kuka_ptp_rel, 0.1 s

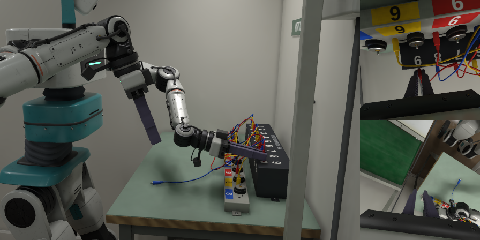R joints 60 75 -41 132 87 -93 33, 396 -288 1030, 32 12 -94, -34 94 0, 22. L joints 75 2 -117 70 -3 -69 118, 689 -11 902, 98 -1 -22, 1 100 0, 11. Torso joints 376. Base. Camera 551 -1053 1251, -12 97 -22, 99 12 1

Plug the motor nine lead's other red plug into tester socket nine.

R: PTP_REL {A1 0.15, A2 -0.24, A3 -0.02, A4 -0.19, A5 0.00, A6 -0.24, A7 -0.01}
L: PTP_REL {A1 -0.85, A2 -0.25, A3 -0.35, A4 -1.00, A5 -1.05, A6 0.09, A7 0.96}
L: GRIP(0.0)
SET_torso({t1 -0.8})
